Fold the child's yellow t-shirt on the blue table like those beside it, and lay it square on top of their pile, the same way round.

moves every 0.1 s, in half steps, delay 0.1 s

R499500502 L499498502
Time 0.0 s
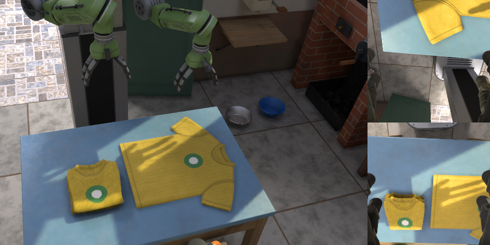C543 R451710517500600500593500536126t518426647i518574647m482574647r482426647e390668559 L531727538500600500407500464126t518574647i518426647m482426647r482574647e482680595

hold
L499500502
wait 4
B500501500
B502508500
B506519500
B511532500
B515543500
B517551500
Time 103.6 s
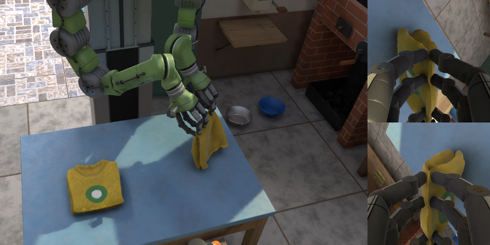C543 R532730480553582479425557534002t518492647i518510647m482507647r482489648e440720522 L543730505551581473574442466000t519507647i518492648m482491648r482509648e519710592

R500476497502504501500 L503476492502504501500
R498478496502508501500 L501476491500508503500
R496478495502512501500 L499478492500512503500
R494478495502512501500 L499478492500512500500
R491480496502512501500 L497480490500512500500
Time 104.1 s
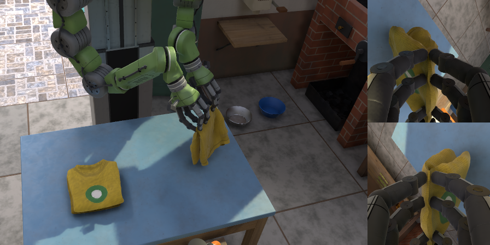C543 R532724478552582477427557539002t518492647i518510647m482507647r482489648e444718520 L544724503548582471573443462000t519507647i518492648m482491648r482509648e517709588

R489482495500512500500 L494482488502512501500
R486482492499514502500 L492482487502514501500
R483482493500514503500 L491482486502514501500
R480484493502514501500 L491482486500512500500
R477486491502512501500 L489484485500512500500
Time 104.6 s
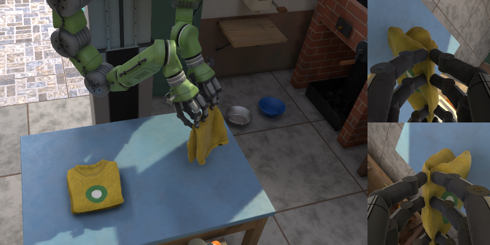C543 R529719476548583471431555547002t518492647i518510647m482507647r482489648e446716520 L543719499544583466569445453000t519507647i518492648m482491648r482509648e516709585

R475486490502512501500 L487486483500514503500
R475486490502512501500 L486488482500514503500
R474488488500514503500 L484490481502512501500
R471490489500514503500 L482490480502512501500
R469492488502512501500 L484490481500512500500
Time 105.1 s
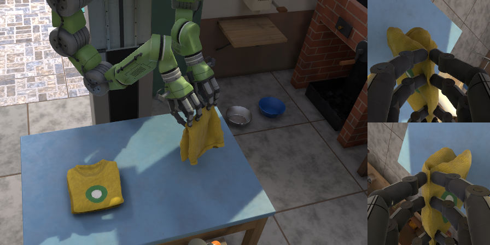C543 R523716473543584467436554555002t518492647i518510647m482507647r482489648e445715520 L540716494539584462564446445000t519507647i518492648m482491648r482508648e516709580

R470494490502512501500 L483494483499512502500
R474496491502510501500 L483496483500510503500
R477498494499508502500 L488496486502508501500
R484500495499506502500 L491498491500506500500
hold
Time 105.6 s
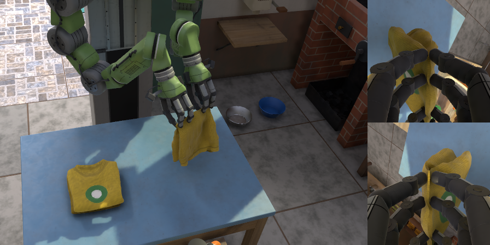C543 R516715470539585464441553561002t518492647i518510647m482507647r482489648e443715520 L536715489534585460559447439000t519507647i518492648m482491648r482508648e516708576

hold
hold
hold
R499498502
L498498503
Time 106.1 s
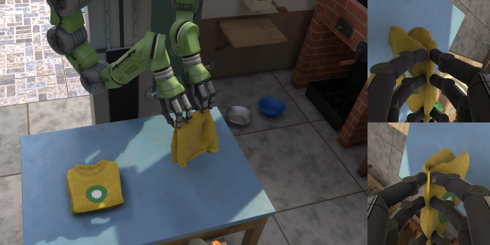C543 R515715470538585463442553562002t518492647i518510647m482507647r482489648e442715520 L536715489534585459558447438000t519507647i518492648m482491648r482508648e516709576

R498496503
hold
hold
R499500502
hold
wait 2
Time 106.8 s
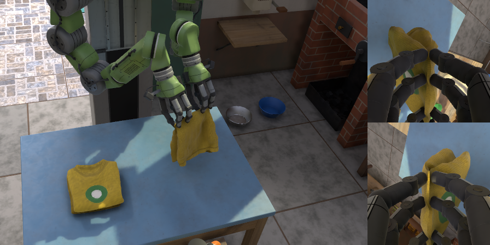C543 R515715470538585463442553562002t518492647i518510647m482507647r482489648e443714520 L535715489534585459558447438000t519507647i518492648m482491648r482508648e516709576

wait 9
B499498500
B493491500
B485479500
B476466500
B470457499
B466451499
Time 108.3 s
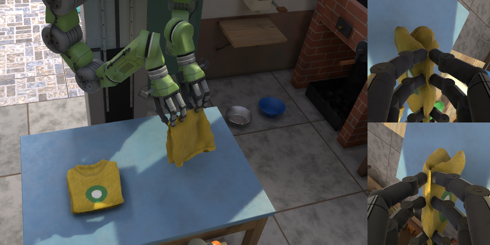C543 R508715472537585463441552562002t518492647i518510647m482507647r482489648e433714523 L528715491533585459559448438000t519507647i518492648m482491648r482508648e507708578

R492498501501500498500 B465450499
B467453500
B472461500
B479470500
B488482500
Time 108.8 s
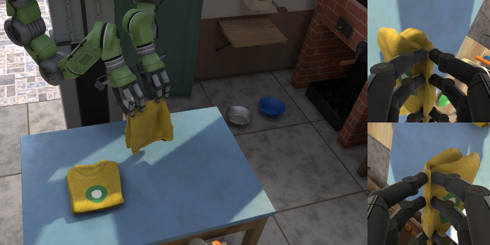C543 R476714480539585464442553562002t518492647i518510647m482507647r482489648e404714529 L496714499534584459558447438000t519507647i518492648m482491648r482508648e478709585

hold
hold
hold
hold
hold
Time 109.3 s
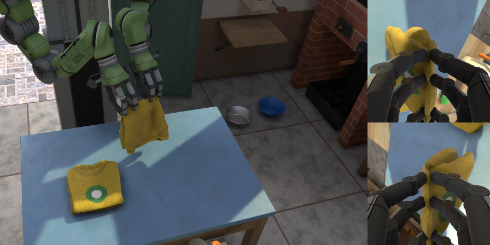C543 R472715481538585464442553562002t518492647i518510647m482507647r482489648e399714531 L493715500533585459558447438000t519507647i518492648m482491648r482508648e473709586

hold
hold
hold
hold
hold
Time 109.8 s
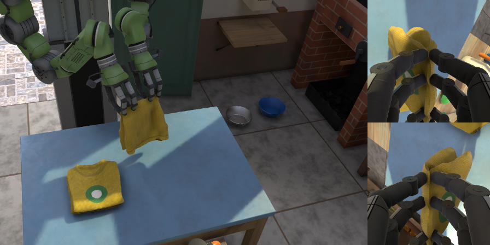C543 R471715481538585464442553562002t518492647i518510647m482507647r482489648e399714531 L492714500534585459558447438000t519507647i518492648m482491648r482508648e473709586

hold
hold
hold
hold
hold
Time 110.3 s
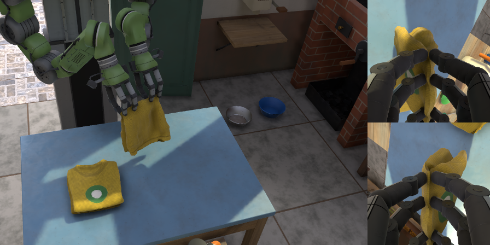C543 R472715481538585464442553562002t518492647i518510647m482507647r482489648e399714531 L492715500533585459558447438000t519507647i518492648m482491648r482508648e473709586

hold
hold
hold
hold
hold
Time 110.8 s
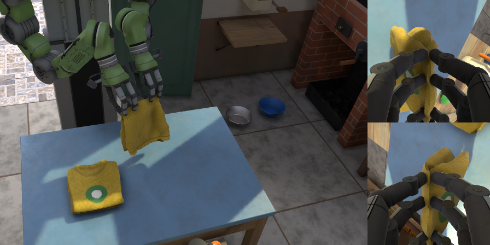C543 R472715481538585464442553562002t518492647i518510647m482507647r482489648e399714531 L492715500533585459558447438000t519507647i518492648m482491648r482508648e473709586

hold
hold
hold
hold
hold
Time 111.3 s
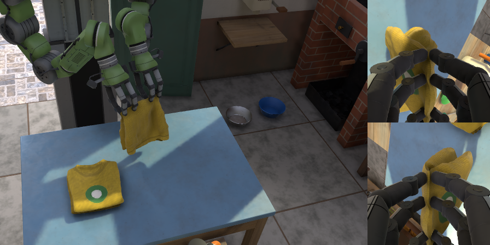C543 R472715481538585464442553562002t518492647i518510647m482507647r482489648e399714531 L492715500533585459558447438000t519507647i518492648m482491648r482508648e473709586

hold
R490500503502502501500 L493498500502502501500
R485500504502504501500 L487500501502504501500
R476500505503508502500 L480500500503508502500
R471500506505510504500 L476500500505510504500
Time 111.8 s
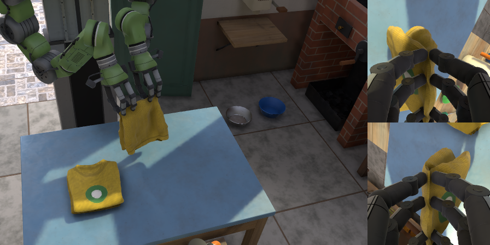C543 R470715481537585464442552563002t518492647i518510647m482507647r482489648e398714531 L491715499532585459558448437000t519507647i518492648m482491648r482508648e473708586

R465500507506510505500 L474500498505510504500
R464502506506510505500 L471502499505510504500
R464502506506512505500 L470502498506512505500
R464502506506512505500 L470502498508512503500
R462502505506512505500 L469502495506512505500
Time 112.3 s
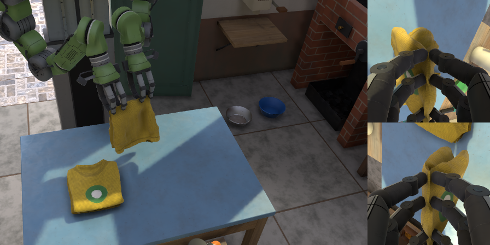C543 R462715482531588465447547570002t518492647i518510647m482507647r482489648e394713533 L484715499526588460553453430000t519507647i518492648m482491648r482508648e473706585

R462502505505512504500 L469502495506512505500
R463504503506512505500 L468502496506512505500
R463504503506512505500 L468502496505512504500
R463504503506512505500r500546466 L469502495505510504500
R463502503506510505500 L468504494506510505500
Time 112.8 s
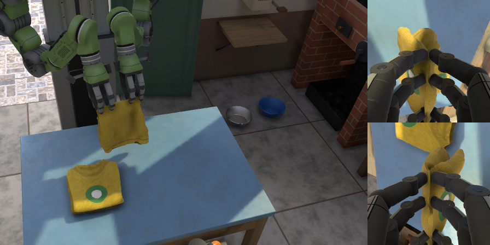C543 R452716483524591467453541578002t517492647i518510647m482507647r482489648e389711535 L476716497519591463547459422000t519507647i518492648m482491648r482508647e474704582

R462502502508510503500 L466504493506510505500
R460504501508510503500 L465502494506510505500
R457504501508508503500 L461502492506510502500
R456504500506508505500 L460504491506508502500
R456504500505508504500 L460504491508508503500
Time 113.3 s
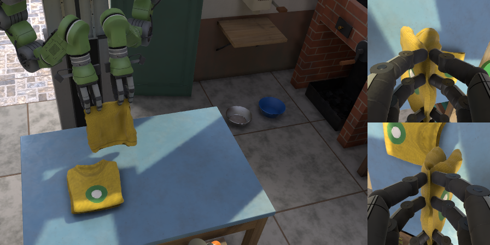C543 R442717483519594471458534584002t517492647i518510647m482507647r482489648e384708538 L467717495513594468541465416000t519507647i518491648m482491648r482508647e473701578

R456504500506510502500 L459504492506508505500
R456504500508510503500 L460504491506510505500
R458506499506508505500 L461504492505508504500
R464506499506508505500 L466504493506508502500
R467506498508508503500 L470506493508508503500
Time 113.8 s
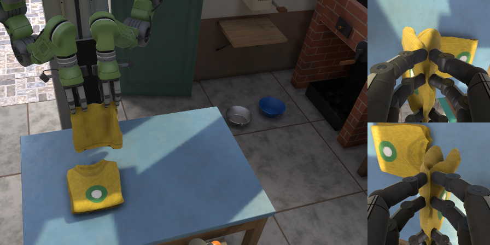C543 R430719483514596475464528589002t517492647i518510647m482507647r482489648e379706542 L456719493508596473536472411000t519507647i518491648m482490648r482507647e471698573

R472506497508510503500 L476506492506510505500t499468478
R478508496508508503500 L480508493506508505500
R486512495508506503500 L486510492508506503500
R491514491509504504500 L491514491510504503500
R495516486511504505500 L498516486512504504500
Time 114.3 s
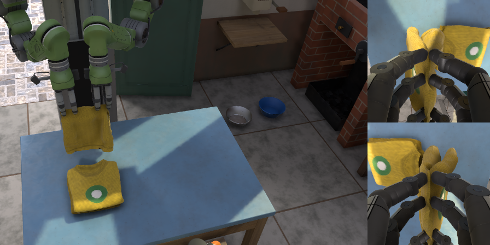C543 R424721482510598481469521593002t517492647i518510647m482507647r482489647e378703544 L450721491504598479531479407000t519507647i518491648m482490648r482507647e470696568

R499518482512502504500 L501518481511502505500
R502520480512502504500 L502520477511502505500
R504518478512502504500 L503518475512502504500
R504514478509502501500 L505514476
R506512475504502501500 L506512475503500502500
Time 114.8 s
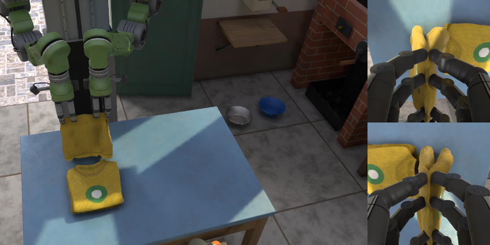C543 R424726477506599492470510595002t517492647i518510648m482507647r482490647e382699539 L450726485500599490529490405000t519507647i518491648m482490648r482507647e468694560

R507510473502500501500i500454465 L507512473503500502500
R510510470502500501500 L510510470
R511508468 L512508469
R511506468502500501500 L512506469500500500500
R509504474 L509504474502500501500
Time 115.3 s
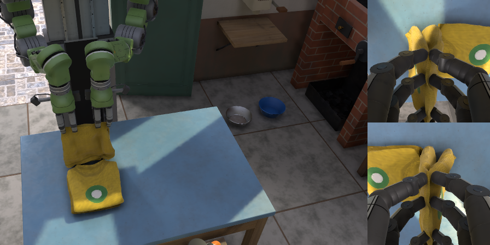C543 R426730469505600495471506595002t517492647i518510648m482507647r482490647e386700532 L452729478498600493529494405000t519507647i518491648m482490648r482507647e468694553

R506502482 L506502482
R503500492 L503500492
hold
hold
hold
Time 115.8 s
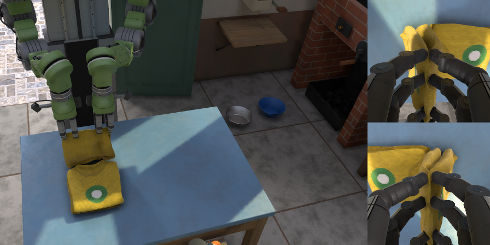C543 R427730465505600496470505595002t517493647i518510648m482508648r482490647e388700528 L453730473498600494529495405000t519507647i518491648m482490648r482507647e468694548

hold
hold
R502502497501500498500 L502500497
R503504492 L503504492
R505506486 L507508487501500498500
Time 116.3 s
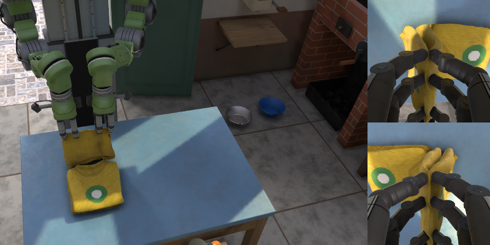C543 R427731464505600496470505595002t517493647i518510648m482508648r482490647e388700528 L454731472498600494529495405000t519507647i518491648m482490648r482507647e468694548

R507510483502502501500e510498483 L509508481
R508510479e511494481 L510510480502500501500
R509512477e509494481 L509512477
R508512479500500500500 L508514479
R508512479 L508512479
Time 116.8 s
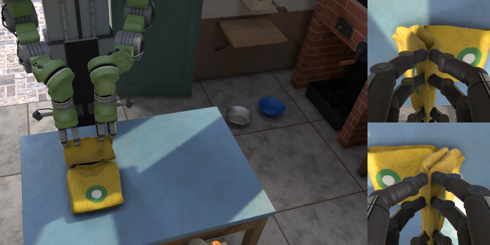C543 R429734459505600497471504596002t517493647i518510648m482508648r482490647e391699523 L456734467498600495529496404000t519507647i518491648m482490648r482507647e468694543

R508512479500500500500 L508512479500500500500
R508514479 L510512480
R508514479502500501500e510496480 L508514479
R508514479e509492481 L508514479500500500500
R508514479 L508514479
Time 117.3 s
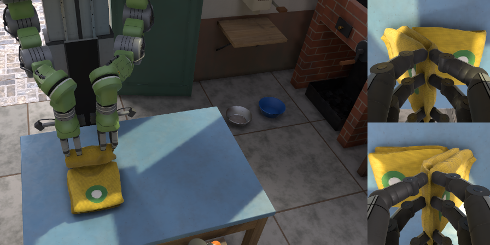C543 R432738453504600498470503595002t517493647i518510648m482508648r482490647e393700518 L458738461498600496529497405000t519507647i518491648m482490648r482507647e468695538

R507516480 L507516480
R507514480 L507516480500500500500
R507514480 L507516480
R507516480 L508514479
R507516480 L507514480
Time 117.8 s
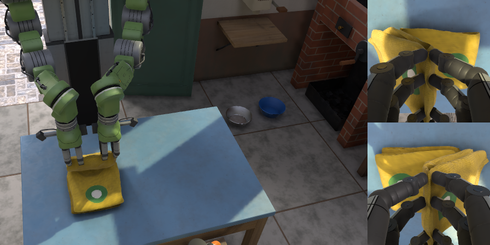C543 R434742447504600498470503596002t517493647i518510648m482508648r482490647e395700514 L460742455498600497530497405000t519507647i518491648m482490648r482507647e468696533

R507516480501500498500 L507516480500502500500
R505516479 L507516480
R505516479 L507516480500500500500
R507514480 L507516480
R507514480 L507516480
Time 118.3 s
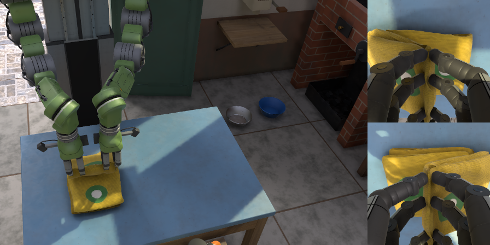C543 R435747441505600499470502595002t517493647i518510648m482508648r482490647e397701509 L462747449497600497529498404000t519507647i518491648m482490648r482507647e469696528

R507516480502502501500 L507514480500500500500
R507516480 L507516480
R507516480 L508516479
R507516480 L507516480500500500500
R505516479500500500500 L507514480
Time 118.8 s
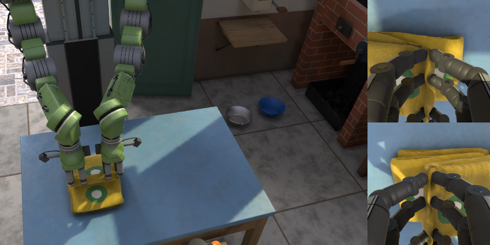C543 R437751435504600500471501596002t517493647i518510648m482508648r482490647e400701503 L464752443497600498529499404000t519507647i518491648m482490648r482507647e469695522

R507514480 L507516480
R507514480 L507516480500500500500
R507516480500500500500 L507516480
R507516480 L507514480
R507514480 L509514481
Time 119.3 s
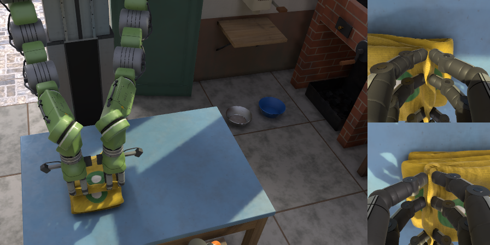C543 R439756429504600501471500596002t517493647i518510648m482508648r482490647e402700498 L465756437497600499529500404000t519507647i518491648m482490648r482507647e470692516

R506512482 L507512483499500502500
R504510488500500500500 L504510488
R503506492 L503508492500500500500
R502504497
R500500500
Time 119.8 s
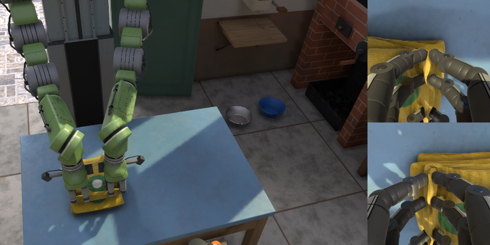C543 R440759425504600501470500596002t517493647i518510648m482508648r482490647e404699494 L466759433497600499530500405000t519507647i518491648m482490648r482507647e471689511

hold
hold
hold
hold
hold
hold
R500498503
L500498503
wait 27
R500498500 L502498501
R501498498 L501498498
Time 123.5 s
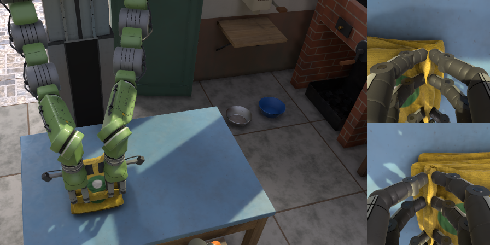C543 R440759425504600501470500596002t517493647i518510648m482508648r482490647e404699494 L466759433497600499530500405000t519507647i518491648m482490648r482507647e471689511

R504500495 L504500495
R503500492 L505500494
R504498491 L505498494
R503500492 L505498494
R505500494 L503500492
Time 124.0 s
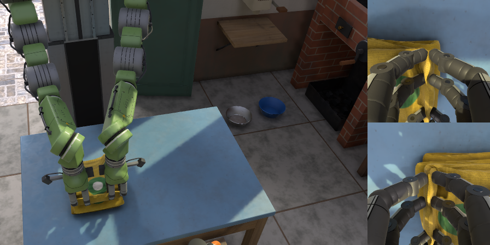C543 R441760423504600501470500596002t517493647i518510648m482508648r482490647e405698492 L467760431497600499530500404000t519507647i518491648m482490648r482507647e471687509

R502500494 L504502495
R502502494 L504502495
R504504495 L504502495
R502504497 L504504498
R501502498 L503502500
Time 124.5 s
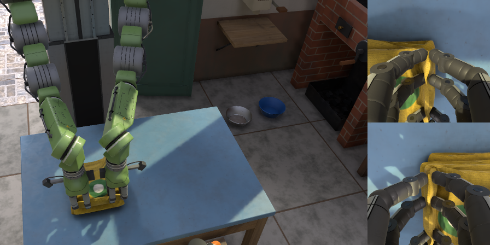C543 R442761420504600501470500596002t517493647i518510648m482508648r482490647e406697490 L468761428497600499530500405000t519507647i518491648m482490648r482507647e471685506

R500500500
L500498503
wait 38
Rt501533478m500456465r500545466 Lr500456465
Rt501523485i500464476m500466476r500535477 L501496506t500478485i500535475m500537474r500466476
R500498503t501501496i500491493m500493493r500509493 Lt500500495i500508492m500510491r500493493
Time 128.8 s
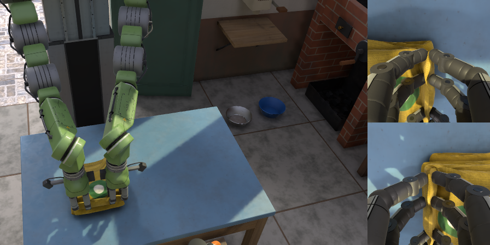C543 R442761420504600501470500596002t517493647i518510648m482508648r482490647e406697489 L468761428497600499530500405000t519507647i518491648m482490648r482507647e471684505

Rt501483500i500514499m500516499r500486499 Lt500518499i500484498m500486498r500517499
Rt501480500i500519500m500520499r500481500 Lt499521501i500479500m500481499r500522500
Rt501480500i500523501m500522500r500479500 Lt499520502i500476502m500479501r500523501
Rt500492500i500511500m500511500r500489500 L500498503t500508501i500489501m500489501r500512501
Rt500499500i500503500m500503500r500497500 Lt500501500i500497500m500497500r500503500
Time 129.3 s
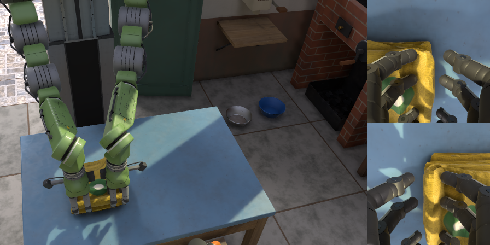C543 R442761420504600501471500596037t518472646i518525646m482525646r482474646e406697489 L468761428497600499530500404037t518527646i518475646m482474647r482526646e471684506

Rr500501501 Lm500501500r500498500
Rt500502500 Lr500498500
Lt500499500
hold
R500496500 L500496503
L502494501
R501494498 L502494501
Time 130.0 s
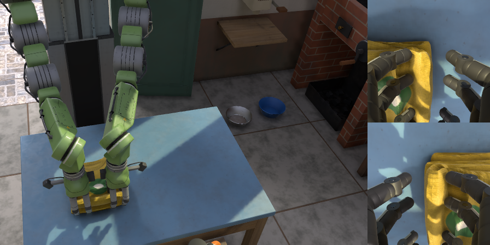C543 R442761420504600501471500596040t518472646i518528646m482528646r482471647e406696489 L468761428497600499530500404041t518528647i518471646m482472647r482528646e471684505

R500494500 L502494501
R501492498 L502494501
R500492500 L502492501
R502490501 L502490501
R502488501498500499500 L502488501
